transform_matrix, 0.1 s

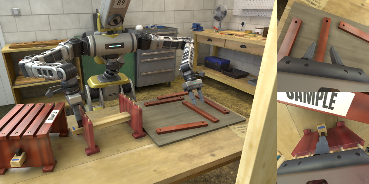R 479 -294 133, 0 8 -100, -99 -11 -1, 0. L 466 363 74, 59 4 -81, 7 -100 0, 46. Base. Camera 1318 -362 580, -85 36 -38, 39 92 -2
right matrix: 0.107 -0.994 0.002 0.479 -0.991 -0.106 0.084 -0.294 -0.084 -0.011 -0.996 0.133; gripper: 0.000
left matrix: 0.806 0.072 0.587 0.466 0.059 -0.997 0.041 0.363 0.588 0.001 -0.809 0.074; gripper: 0.046
base: 0.000 0.000 0.000

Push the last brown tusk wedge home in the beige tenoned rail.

right matrix: 0.107 -0.994 -0.008 0.478 -0.991 -0.107 0.083 -0.293 -0.083 -0.001 -0.997 0.107
left matrix: 0.808 0.072 0.585 0.467 0.059 -0.997 0.042 0.362 0.587 0.000 -0.810 0.074
